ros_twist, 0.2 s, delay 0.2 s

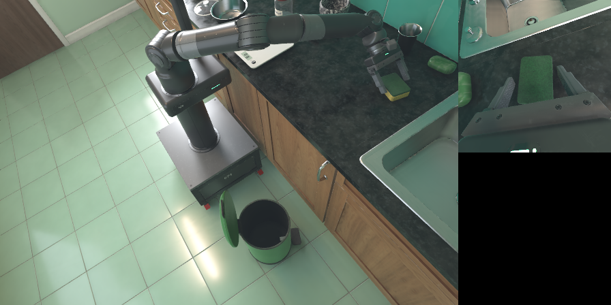R 669 592 881, 76 -4 -65, -5 -100 0, 89. Camera 1086 -159 1722, -53 14 -83, 51 84 -19

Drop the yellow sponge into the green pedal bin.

twist: {linear: {x: 0.000, y: 0.000, z: 0.000}, angular: {x: -0.01, y: 0.01, z: -0.01}}
gripper: {position: 0.048}
